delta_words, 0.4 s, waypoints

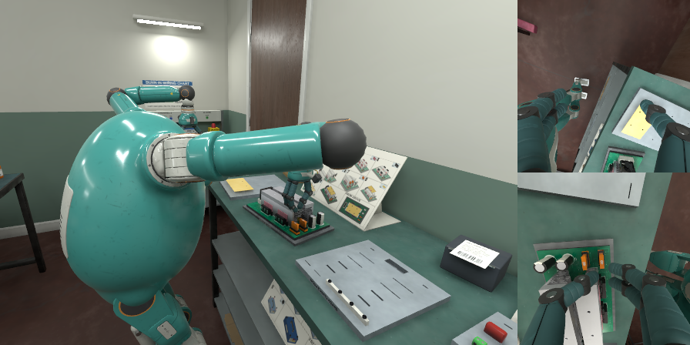R 132 360 763, -6 100 -3, -83 -6 -55, 13, tips 0 -15 145, 12 14 147, -12 14 146. L -327 262 1216, -1 100 -1, 73 1 68, 105, tips 0 62 145, 12 -61 147, -12 -61 147. Base. Camera 482, 1 31 95, 100 -2 0

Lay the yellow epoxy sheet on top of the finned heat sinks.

R left 8 up 66 near 137 tipaway 1 tipright 2 open 2t500499500i500500500m500500500 L right 130 down 84 near 8 cw 12 open 1t500500500i500500500m500500500 B500500500
